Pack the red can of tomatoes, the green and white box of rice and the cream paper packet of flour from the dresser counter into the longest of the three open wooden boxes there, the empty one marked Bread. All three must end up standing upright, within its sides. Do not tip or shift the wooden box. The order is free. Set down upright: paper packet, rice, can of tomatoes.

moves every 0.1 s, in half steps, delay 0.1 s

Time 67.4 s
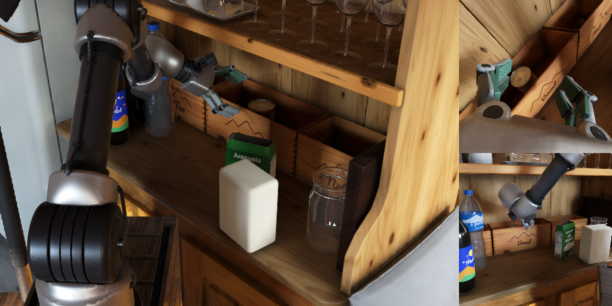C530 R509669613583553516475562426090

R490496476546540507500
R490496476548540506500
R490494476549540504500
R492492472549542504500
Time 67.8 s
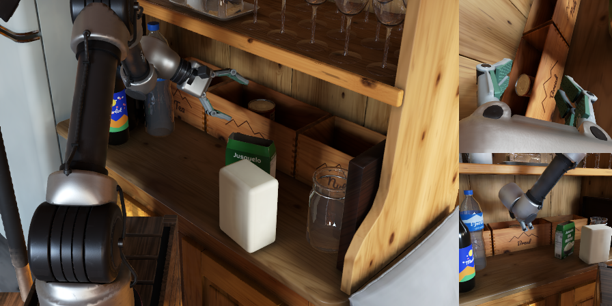C530 R508669608584553511454581463090

R492494472548542502500
R494494471547540500500
R493494469548540499500
R494492466549542496500
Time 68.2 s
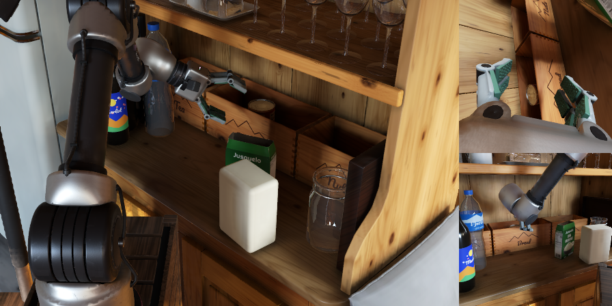C530 R506668602586551504449586509090

R491492466548542495500
R492494463547542493500
R491494461546542491500
R493494460545542489500
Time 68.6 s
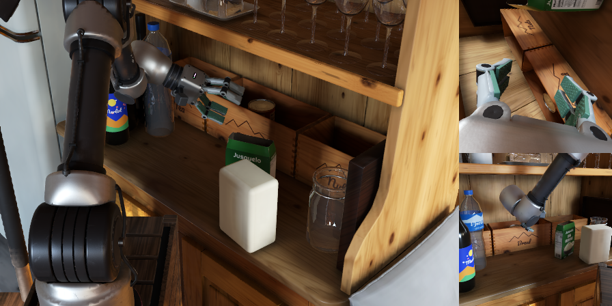C530 R505667595588547495462576553090

R491494458544542488500
R488496456546542487500
R487498454545542485500
R486498453545542485500
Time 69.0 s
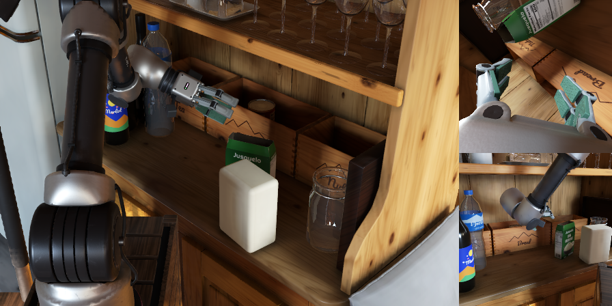C530 R503667586589543483490554583090

R487500452542542484500
R487500452539542484500
R488504453537538485500
R489504458535534484500
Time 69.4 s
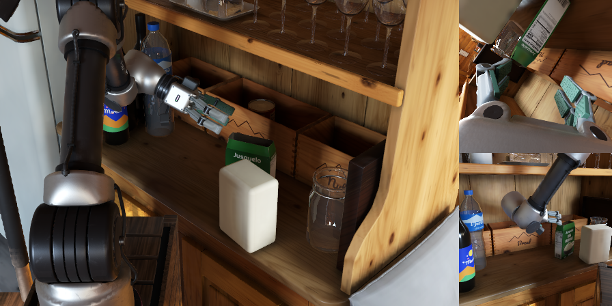C530 R501667576587540470522525594090

R490504464530528487500
R492504472522520489500
R495502480515514494500
R497500488510510497500
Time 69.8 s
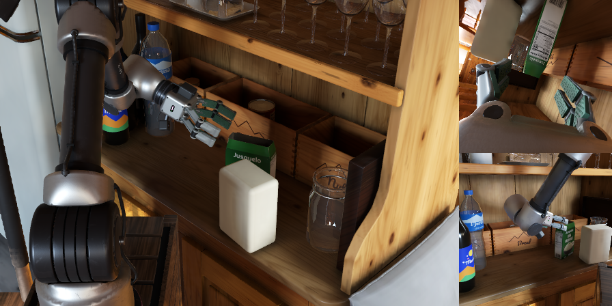C530 R499669569584539462541502591090

hold
hold
R500498496
R512504488
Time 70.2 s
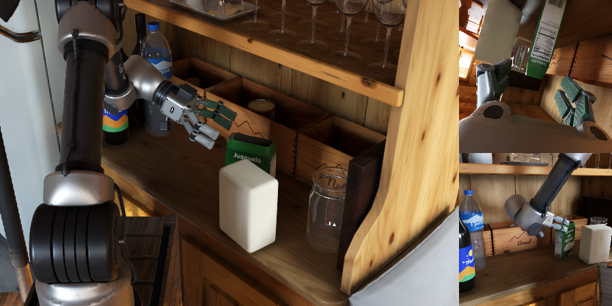C530 R499669568583539461543500590090

R528512481
R546522472
R556524469
R549522473
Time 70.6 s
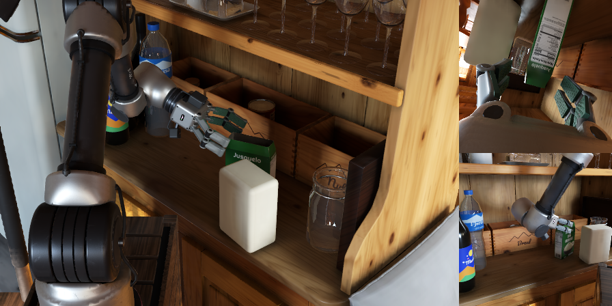C530 R507673564583539461543500590090

R535514481
R521508488
R511504491502500499460
R506500494502500499460
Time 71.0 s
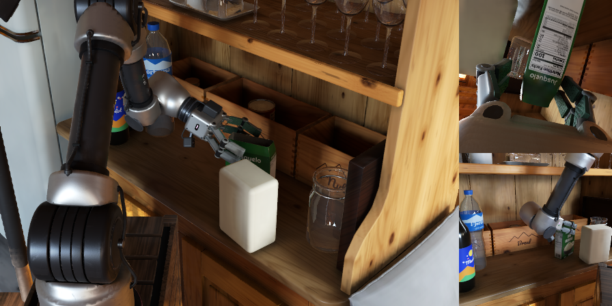C530 R515677561583539461543500590090

R501498497500500500460
hold
R497496499500500500460
R499496498500500500466
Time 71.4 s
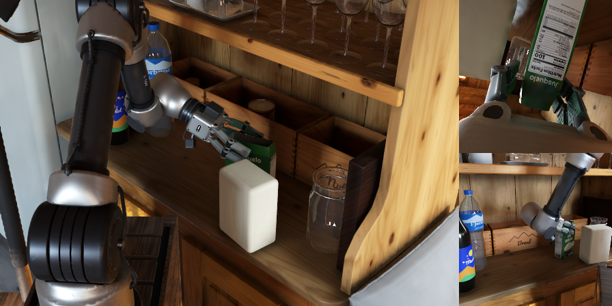C530 R515677560583539461543500590055

hold
hold
hold
hold
